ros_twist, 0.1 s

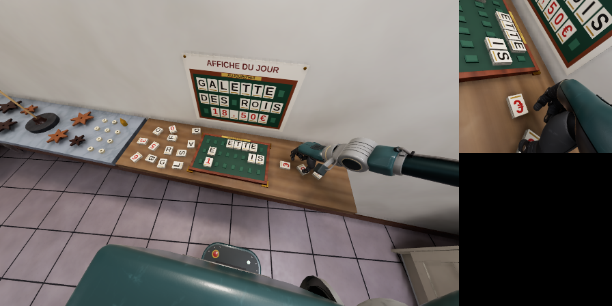R 486 -196 932, 0 1 -100, 77 64 1, 32, tips 15 14 125, 15 79 125, 6 44 74, -10 40 66, -21 39 60. Base. Camera 123 10 1466, 55 12 -82, 21 -98 0

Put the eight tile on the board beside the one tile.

twist: {linear: {x: 0.010, y: -0.096, z: -0.071}, angular: {x: -0.05, y: -0.01, z: -0.17}}
gripper: {position: 0.033}
thumb: {thumb_x: 0.000, thumb_y: 0.000, thumb_z: 0.000}
index: {index_x: 0.000, index_y: 0.000, index_z: 0.000}
middle: {middle_x: 0.000, middle_y: 0.000, middle_z: 0.000}
ring: {ring_x: 0.000, ring_y: 0.000, ring_z: 0.000}
little: {little_x: 0.000, little_y: 0.000, little_z: 0.000}
cmd_vel: {linear: {x: 0.000, y: 0.000}, angular: {z: 0.00}}
